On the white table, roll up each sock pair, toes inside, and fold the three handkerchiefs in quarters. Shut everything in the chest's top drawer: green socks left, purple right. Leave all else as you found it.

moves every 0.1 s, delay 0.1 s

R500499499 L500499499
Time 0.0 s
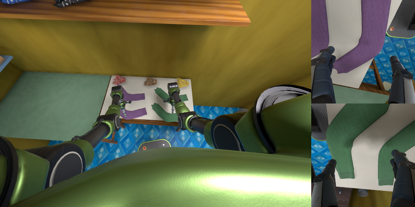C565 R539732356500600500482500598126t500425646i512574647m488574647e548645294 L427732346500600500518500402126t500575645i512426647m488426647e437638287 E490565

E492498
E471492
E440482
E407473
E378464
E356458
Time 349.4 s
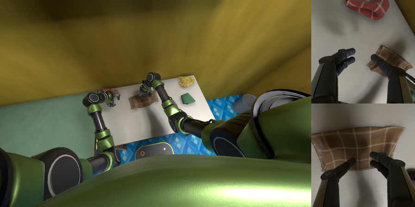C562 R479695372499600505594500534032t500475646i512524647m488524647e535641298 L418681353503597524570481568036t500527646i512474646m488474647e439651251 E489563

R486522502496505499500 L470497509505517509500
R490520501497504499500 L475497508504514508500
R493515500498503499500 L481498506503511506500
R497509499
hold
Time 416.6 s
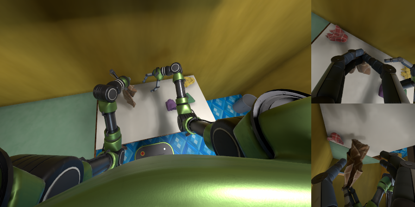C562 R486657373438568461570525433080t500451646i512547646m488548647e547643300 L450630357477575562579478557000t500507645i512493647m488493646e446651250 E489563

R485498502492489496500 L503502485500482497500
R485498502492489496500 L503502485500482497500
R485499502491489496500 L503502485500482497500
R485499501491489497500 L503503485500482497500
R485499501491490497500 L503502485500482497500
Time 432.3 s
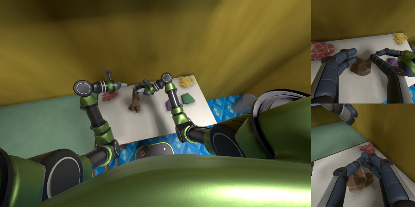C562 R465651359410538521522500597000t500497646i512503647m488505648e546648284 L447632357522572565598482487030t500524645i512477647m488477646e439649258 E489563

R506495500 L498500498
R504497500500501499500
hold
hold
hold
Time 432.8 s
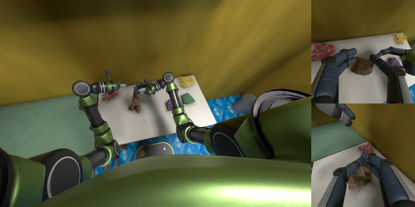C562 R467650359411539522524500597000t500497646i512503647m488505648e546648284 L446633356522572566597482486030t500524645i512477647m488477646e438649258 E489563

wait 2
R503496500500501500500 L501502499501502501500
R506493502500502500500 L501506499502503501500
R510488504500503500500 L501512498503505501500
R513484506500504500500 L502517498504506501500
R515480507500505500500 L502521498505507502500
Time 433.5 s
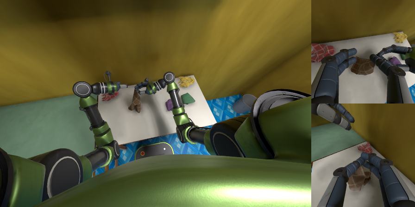C562 R469648360411539524526500597000t500497646i512503647m488505648e547648284 L446635356524571566597484482030t500524645i512477647m488477646e439650256 E489563

R517478508500506500500 L503523498505508502500
R518477509500506500500 L503524497505508502500
R518477509500506500500 L502524497505509502500
R519477509500506500500 L502525497505509502500
R519477509500506500500 L502525498506509502500
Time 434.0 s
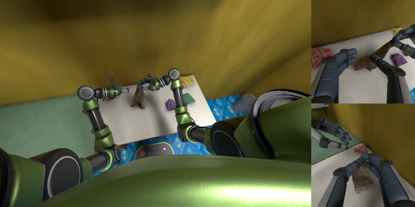C562 R476639364414540531534500594000t500497646i512503647m488505648e548648285 L447644356530567568595488471030t500524645i512477647m488477646e440651251 E489563

R519477509500506500500 L503525498506509502500
R518477509500506500500 L503524497506509502500
R518477508500506500500 L503524497505508502500
R518477508500506500500 L502524497505508502500
R518477508500506500500 L502524498505508502500
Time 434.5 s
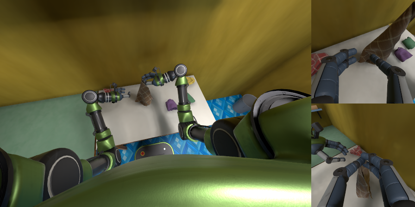C562 R483630369416540538541500591000t500497646i512503647m488504647e549647288 L448654355536562569591493459030t500524645i512477647m488477646e441651248 E489563

R518477509500506500500 L502524498505509502500
R518478509500506500500 L502524498505509502500
R517479508500505500500 L502523498505508502500
R514483506500504500500 L502519498504506501500
R510486504500503500500 L502514498503505501500
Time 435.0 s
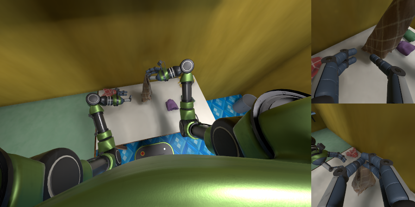C562 R490622373420540544548500587000t500497646i512503647m488504647e551646292 L449664355543558569585499448030t500524645i512477647m488477646e442651247 E489563

R506492502 L501508498
hold
R501498500500501500500
R501499499
hold
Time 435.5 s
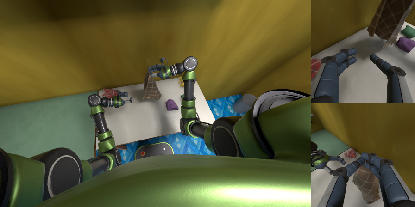C562 R492619374421540546551500586000t500497646i512503647m488504647e551646293 L450667355545557569584500445030t500524645i512477647m488477646e442651247 E489563

hold
hold
hold
hold
hold
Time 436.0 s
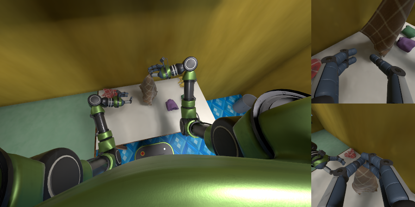C562 R492619374421540546551500586000t500497646i512503647m488504647e551646292 L450667355545557568584500445030t500524645i512477647m488477646e442651247 E489563

hold
hold
hold
hold
hold
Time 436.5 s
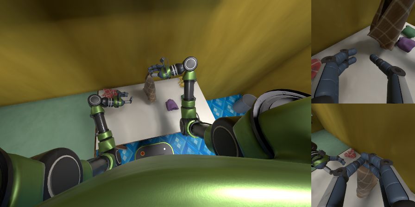C562 R492619374421540546551500586000t500497646i512503647m488504647e551646292 L450667355545557568584500445030t500524645i512477647m488477646e442651247 E489563

R500499499
hold
hold
hold
hold
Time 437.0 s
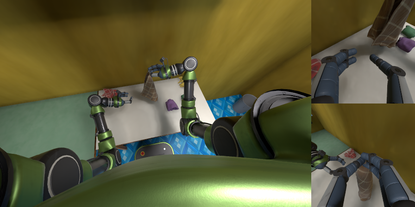C562 R492619374421540546551500586000t500497646i512503647m488504647e551646292 L450667355545557568584500445030t500524645i512477647m488477646e442651247 E489563

hold
hold
hold
hold
hold
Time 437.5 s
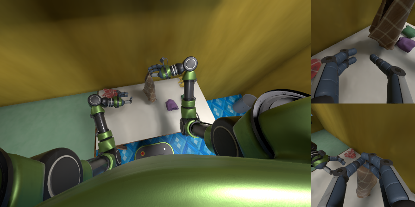C562 R492619374421540546551500586000t500497646i512503647m488504647e551646292 L450667355545557568584500445030t500524645i512477647m488477646e442651247 E489563

hold
hold
hold
hold
hold
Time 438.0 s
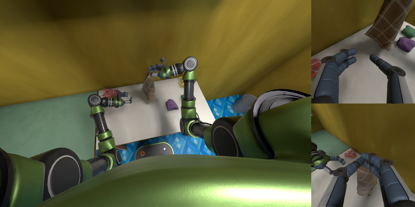C562 R492619374421540546551500586000t500497646i512503647m488504647e551646292 L450667355545557568584500445030t500524645i512477647m488477646e442651247 E489563

hold
hold
hold
hold
hold
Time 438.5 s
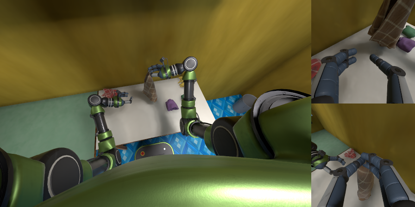C562 R492619374421540546551500586000t500497646i512503647m488504647e551646292 L450667355545557568584500445030t500524645i512477647m488477646e442651247 E489563

hold
hold
hold
hold
hold
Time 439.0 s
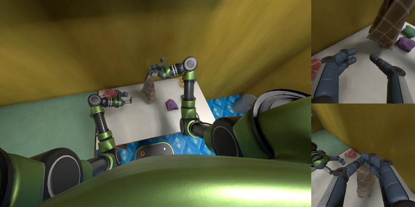C562 R492619374421540546551500586000t500497646i512503647m488504647e551646292 L450667355545557568584500445030t500524645i512477647m488477646e442651247 E489563

hold
hold
hold
hold
hold
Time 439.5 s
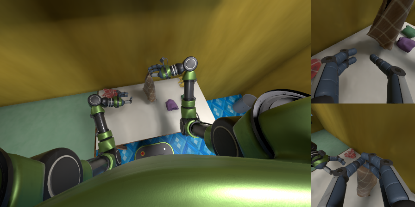C562 R492619374421540546551500586000t500497646i512503647m488504647e551646292 L450667355545557568584500445030t500524645i512477647m488477646e442651247 E489563

hold
hold
hold
hold
hold
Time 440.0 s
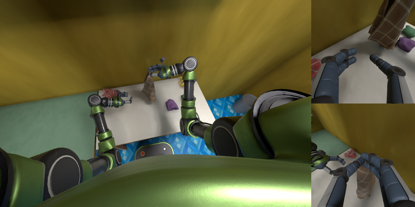C562 R492619374421540546551500586000t500497646i512503647m488504647e551646292 L450667355545557568584500445030t500524645i512477647m488477646e442651247 E489563

hold
hold
hold
hold
hold
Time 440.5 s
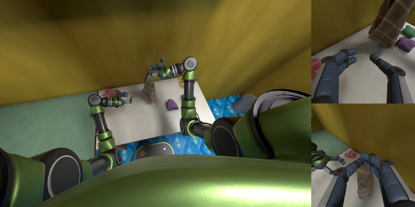C562 R492619374421540546551500586000t500497646i512503647m488504647e551646292 L450667355545557568584500445030t500524645i512477647m488477646e442651247 E489563

hold
hold
hold
hold
hold
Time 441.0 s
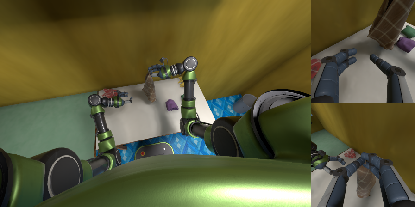C562 R492619374421540546551500586000t500497646i512503647m488504647e551646292 L450667355545557568584500445030t500524645i512477647m488477646e442651247 E489563

hold
hold
hold
hold
R500500498 L500499500498498500500
R501500497 L501499500495496500500
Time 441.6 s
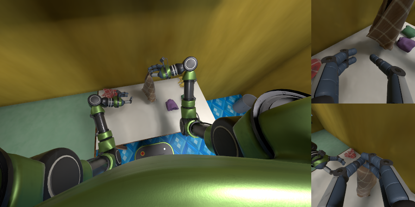C562 R492619374421540546551500586000t500497646i512503647m488504647e551646292 L450667355545558568584500445030t500524645i512477647m488477646e442651247 E489563

R501500496 L501499501490493500500
R502501495 L501499502487490500500
R502501494 L501498503483488500500
R502502493 L501498504482486500500
R502502493 L501499505481486500500
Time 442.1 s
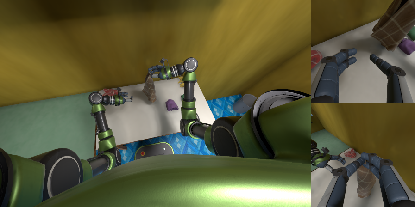C562 R493620372421540546551500586000t500497646i512503647m488504647e551646291 L450667356535571561591490460030t500524645i512477647m488477646e441651249 E489563

R502502493500499499500 L501499505481486500500
R503502493 L501500505480486500500
R503502493 L500500505480486500500
R502502493 L501500505480485500500
R502502494 L501500505481485500500
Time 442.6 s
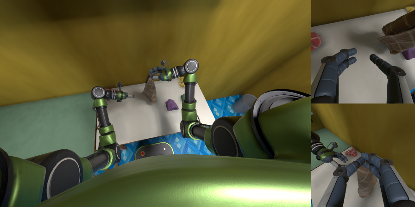C562 R494621370421541546550500587000t500497646i512503647m488504647e552647289 L449668358525585547596482480030t500524645i512477647m488477646e440650256 E489563

R502502494 L501501505481485501500
R502502494 L501501506481486501500
R502502494 L501501506480486500500
R502502494 L501501506480486500500
R502502494 L501502506481486500500
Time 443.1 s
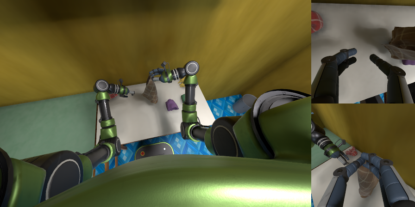C562 R495622368421541546550500587000t500497646i512503647m488504647e552648286 L450669360518595526598480505030t500524645i512477647m488477646e439648265 E489563

R502502494 L501502506481486499500
R501502494 L500502506482487495500
R501502494 L500503506483487490500
R501502494 L500504506485487487500
R501503494 L500505507486487486500
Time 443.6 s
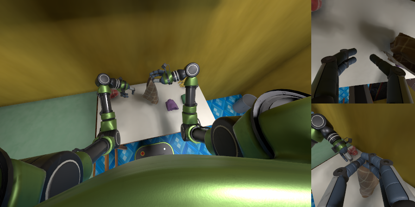C562 R495623366421541546550500587000t500497646i512503647m488504647e552648284 L450670363525597504592475530030t500524645i512477647m488477646e438644273 E489563

R502503494 L501506507486488485500
R502503494 L501506507485488485500
R502502495 L502507507485488485500
R501502495 L503508507485487486500
R501503495 L503509507486487486500
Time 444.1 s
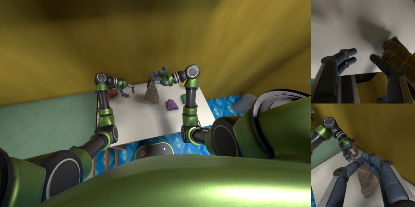C562 R496624364421541546550500587000t500497646i512503647m488504647e552649282 L451673365543590491580467549030t500524645i512477647m488477646e435642279 E489563

R501503495 L503510507486487486500
R501503495 L503510507486488485500
R501503495 L504511507486488485500
R501503495 L504511507486488486500
R502502496 L504510507487488487500
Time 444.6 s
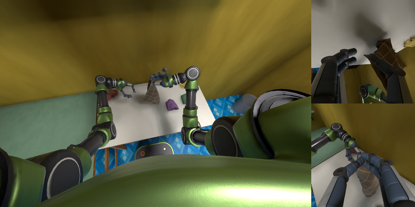C562 R496626363421541546550500587000t500497646i512503647m488504647e553650279 L453677368562576483563464569030t500524645i512477647m488477646e432639282 E489563

R501502496 L503509505489490489500
L502506504492493491500
L502503502495496495500
R500500498 L501501501
hold
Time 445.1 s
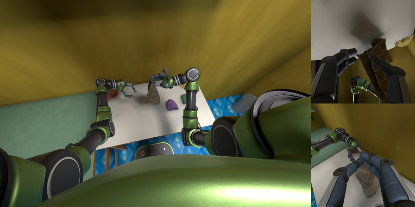C562 R496626362421541546550500587000t500497646i512503647m488504647e553650278 L454679370572567481552466578030t500524645i512477647m488477646e431638285 E489563

hold
hold
hold
hold
hold
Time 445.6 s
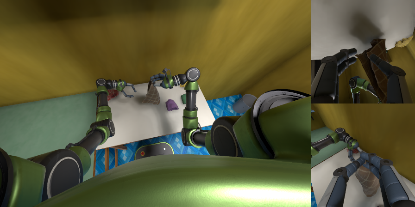C562 R496627362421541546550500587000t500497646i512503647m488504647e553650278 L454679370572567481552466578030t500524645i512477647m488477646e430638285 E489563

hold
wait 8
L501500493500497499500t500503500i500497500m500497500
L503501486500493499500
L506503476501487499500
L509504469501482498500
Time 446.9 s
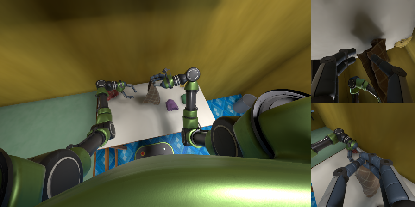C562 R496627362421541546550500587000t500497646i512503647m488504647e553650278 L455680367574566486547465581036t500527645i512474647m488474646e432641278 E489563

R501499498 L511506466501478498500
L513506466501476497500
L515507471501476497500
L518508475501477497500
L524510482501480497500
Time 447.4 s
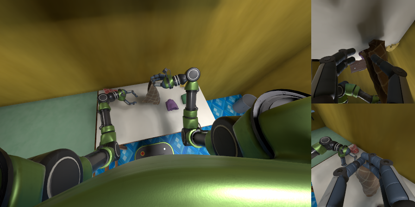C562 R496627362421541546550500587000t500497646i512503647m488504647e553650279 L461683355576564513515463592036t500527645i512474647m488474646e441651252 E489563

L530511488501483498500
L535510494501487498500
L535508499500491499500
L531506502500495499500
L524503503
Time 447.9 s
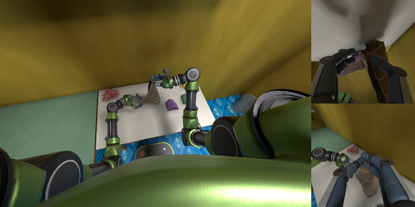C562 R496627362421541546550500587000t500497646i512503647m488504647e552650279 L474687354574562525501463593036t500527645i512474647m488474646e445652239 E489563

L515502501
hold
hold
hold
hold
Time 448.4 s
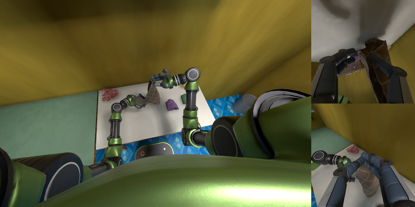C562 R496627362421541546550500587000t500497646i512503647m488504647e553650279 L476687355574562525500463593036t500527645i512474647m488474646e445652239 E489563

hold
Li500501500m500501500
Lt500496500i500506500m500505500
hold
Lt500496500i500506500m500505500
Lt500496500i500506500m500505500
Lt500496500i500506500m500505500
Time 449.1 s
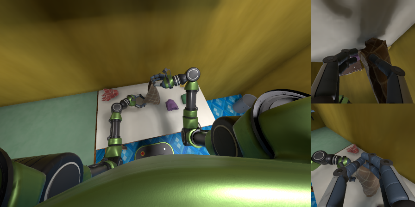C562 R496627362421541546550500587000t500497646i512503647m488504647e553650279 L476687355574562525500463593023t500522645i512482647m488481647e445652239 E489563

Lt500496500i500506500m500505500
Lt500496500i500506500m500505500
Lt500496500i500506500m500505500
Lt500496500i500506499m500505500
Lt500496500i500506499m500505500
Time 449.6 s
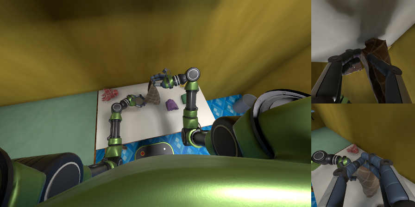C562 R496627362421541546550500587000t500497646i512503647m488504647e553650279 L476687355574562525500463593011t500516645i512490647m488487647e445652239 E489563

Lt500496500i500505500m500505500
Lt500496500i500505500m500505500
Lt500496500i500505500m500505500
Lt500496500i500505500m500505500
Lt500496500i500504500m500505500
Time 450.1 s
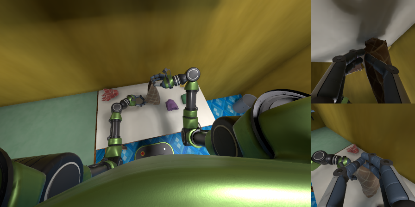C562 R496627362421541546550500587000t500497646i512503647m488504647e553650279 L476687355574562525500463593000t500511645i512497647m488494647e445652239 E489563

Lt500496500m500505500
Lt500495500m500505500
Lt500494499
Lt500497499i500503499m500503499
Lt500493497i500507497m500507497
Lt500490495i500510496m500510495
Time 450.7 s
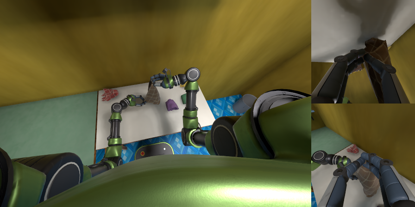C562 R496627362421541546550500587000t500497646i512503647m488504647e553650279 L476687355574562525500463593000t500509647i512497648m488497648e445652239 E489563

Lt500488494i500511495m500511495
hold
hold
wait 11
R501499499 L497496499500500501500
R502500499 L494492498500500503500
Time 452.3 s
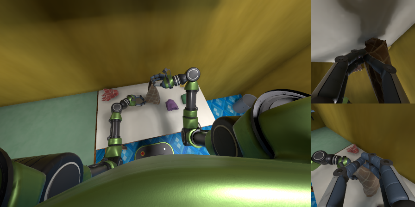C562 R496627362421541546550500587000t500497646i512503647m488504647e553650279 L476687355574562525500463593000t500508646i512498647m488498648e445652239 E489563

R505500499 L490486497501500506500
R506501499 L486480496501500508500
R508501499 L483476496501500510500
R508502500 L482473496501500511500
R509502500 L482472496501500511500
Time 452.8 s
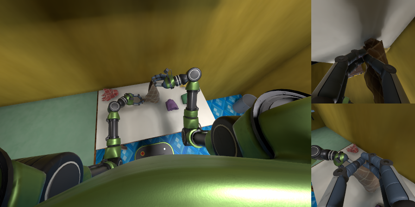C562 R499627362421541546550500587000t500497646i512503647m488504647e553650279 L471680354567569526504462592000t500508646i512498647m488498648e445652238 E489563

R508502500 L482471496501500511500
R508503499 L482470496501500511500
R507503499 L482469496501501512500
R508504499 L483469496501501512500
R507504499 L484469496501501512500
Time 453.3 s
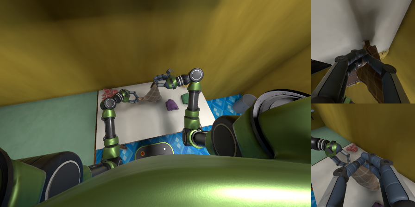C562 R502629362421541546550500587000t500497646i512503647m488504647e554650278 L462667352554580526512462592000t500508646i512498647m488497648e445652239 E489563

R507504499 L485469497502500511500
R507505499 L486469497503500510500
R507505499 L487468497503500510500
R506506499 L487468497503500510500
R506507499 L487468497503500510500
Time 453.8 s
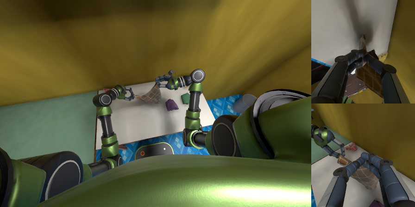C562 R505631362421541546550500587000t500497646i512503647m488504647e554650277 L457656351543585529517461591000t500508646i512498647m488497648e444652242 E489563

R506508499 L487468497503500510500
R506508499 L488468497503500510500
R505508499 L489468497503500510500
R505509499 L490469497503500509500
R505509499 L491470498503500509500
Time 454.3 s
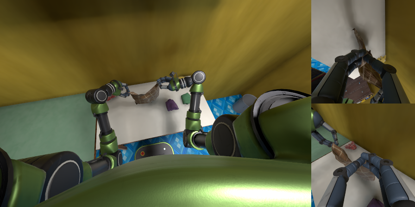C562 R507634362421541546550500587000t500497646i512503647m488504647e554650275 L452644351531589533522460589000t500508646i512498647m488497648e443651248 E489563

R504507499 L493474498503500507500
R503505499 L495480499502500506500
L497488499
hold
R500500498
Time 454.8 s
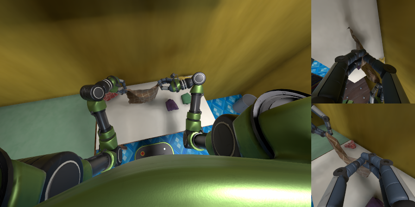C562 R508637363421541546550500587000t500497646i512503647m488504647e555651274 L450637351525591535525459588000t500508646i512499647m488497648e443651252 E489563

hold
hold
hold
L500499499
hold
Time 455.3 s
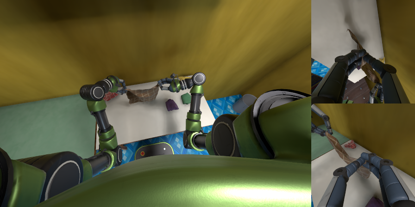C562 R508637362421541546550500587000t500497646i512503647m488504647e555651274 L450636351524591535525459588000t500508646i512499647m488497648e443651252 E489563

hold
hold
hold
hold
hold
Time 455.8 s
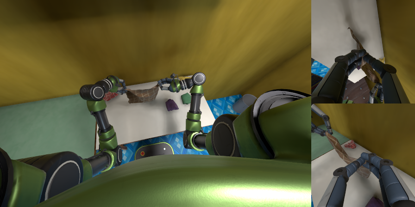C562 R508637362421541546550500587000t500497646i512503647m488504647e555651274 L450636351524591535525459588000t500508646i512499647m488497648e443651252 E489563

hold
hold
hold
hold
hold
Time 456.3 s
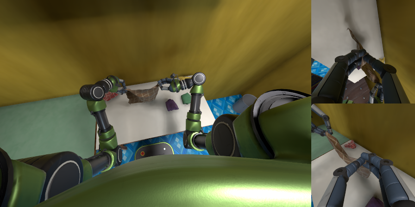C562 R508637362421541546550500587000t500497646i512503647m488504647e555651274 L450636351524591535525459588000t500508646i512499647m488497648e443651252 E489563

hold
hold
hold
hold
hold
hold
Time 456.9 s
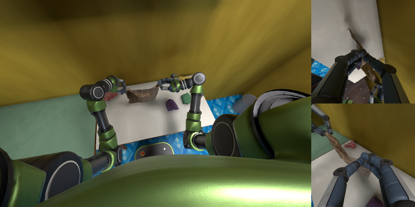C562 R508637362421541546550500587000t500497646i512503647m488504647e555651274 L450636351524591535525459588000t500508646i512499647m488497648e443651252 E489563

hold
hold
hold
hold
hold
hold
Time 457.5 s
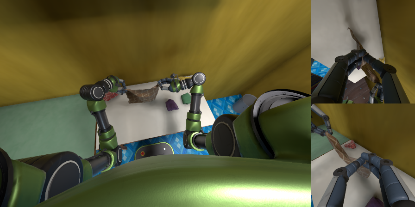C562 R508637362421541546550500587000t500497646i512503647m488504647e555651274 L450636351524591535525459588000t500508646i512499647m488497648e443651252 E489563

hold
hold
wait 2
R501500495500501500500 L500500494
R502501491 L500500489501501500500
R505502483500502500500 L500502482501501501500
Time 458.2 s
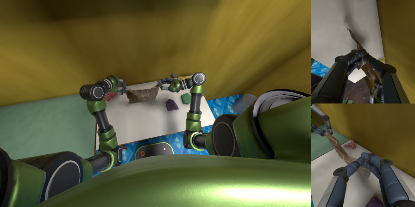C562 R508637362421541546550500586000t500497646i512503647m488504647e554651273 L450636350524590535525459588000t500508646i512499647m488497648e443651251 E489563

R506505478500503500500 L500505476501502502500
R507511477500504500500 L500511476
R505518482 L499518480500501502500
R503524493 L498523492499500502500
R499527505 L497527504498499502500
